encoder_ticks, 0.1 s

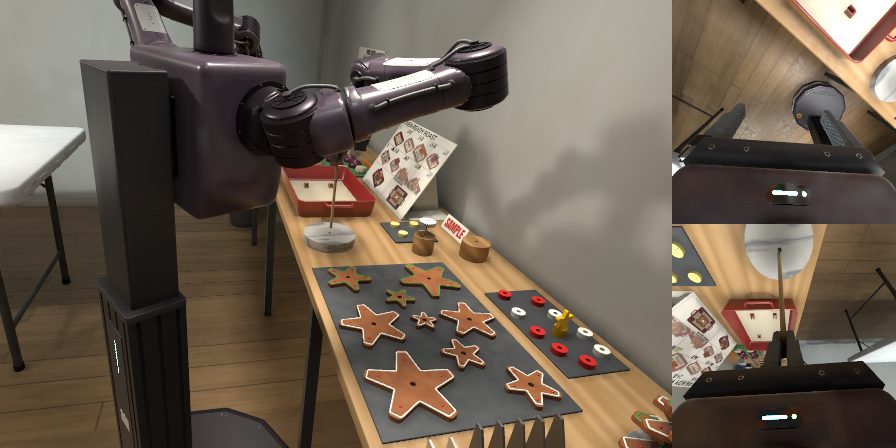R joints 115 36 -102 121 -49 6 114, 438 44 250, 22 53 -82, -92 39 0, 7. L joints -1 128 2 117 -71 34 127, 384 403 255, 0 0 -100, 5 -100 0, 110. Torso joints 767. Base. Camera -368 -758 555, 66 64 -40, 72 -68 10
3356,2453,891,3420,1491,2116,3348,7,2032,3510,2074,3375,1243,2433,3488,110,767,0,0,2048

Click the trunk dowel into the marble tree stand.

3350,2446,889,3416,1494,2110,3347,0,2031,3510,2074,3375,1244,2433,3488,110,767,0,0,2048
